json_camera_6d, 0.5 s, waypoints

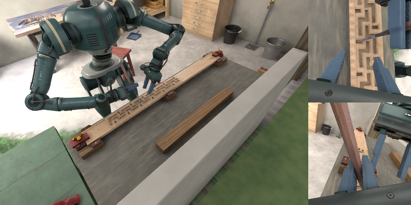R -107 -100 956, 78 -44 44, 52 7 -85, 10. L -39 -75 939, -33 82 47, -45 -58 68, 50. Base. Camera 1576, -6 -69 -73
{"right": {"position": [-0.107, -0.100, 0.956], "rotation": [-0.345, -0.893, -0.289, 0.521, 0.074, -0.850], "gripper": 0.010}, "left": {"position": [-0.039, -0.075, 0.939], "rotation": [-0.826, -0.014, -0.564, -0.454, -0.577, 0.679], "gripper": 0.050}, "base": [0.000, 0.000, 0.000]}

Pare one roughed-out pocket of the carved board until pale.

{"right": {"position": [-0.107, -0.100, 0.956], "rotation": [-0.344, -0.893, -0.289, 0.521, 0.074, -0.850], "gripper": 0.000}, "left": {"position": [-0.047, -0.157, 0.954], "rotation": [-0.710, -0.406, -0.576, -0.445, -0.375, 0.813], "gripper": 0.050}, "base": [0.000, 0.000, 0.000]}
